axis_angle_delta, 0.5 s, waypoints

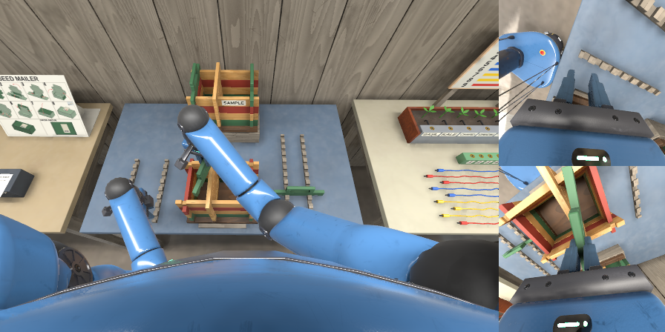R 467 148 304, 5 4 -100, 30 95 5, 13. L 346 385 117, 0 0 -100, 96 27 0, 29. Base. Head 0 62. Camera 95 0 967, 47 0 -88, 0 -100 0

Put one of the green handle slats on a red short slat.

right position: -2.7 8.4 -2.2; rotation: -0.16 0.14 0.98 17.7; gripper: 0.0
left position: 0.0 0.0 0.0
base: 0.0 0.0 0.0
